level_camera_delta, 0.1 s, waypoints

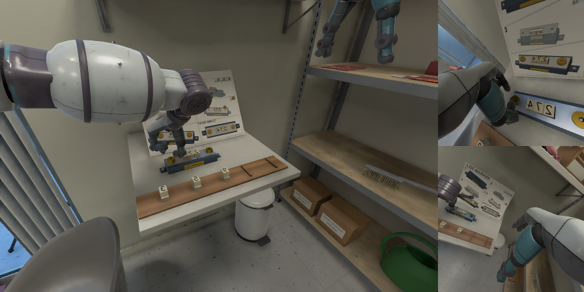R 266 26 426, 0 100 0, -30 0 96, 119, tips 21 -14 152, 30 130 154, 6 130 155. L -166 341 518, 0 100 -1, 92 0 -38, 17, tips 24 -32 133, 26 -84 135, 9 -54 93. Camera 397, 0 51 86, 100 0 0

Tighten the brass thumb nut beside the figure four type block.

R500500500 L500518500500501500501t500500500i500501499m500500500
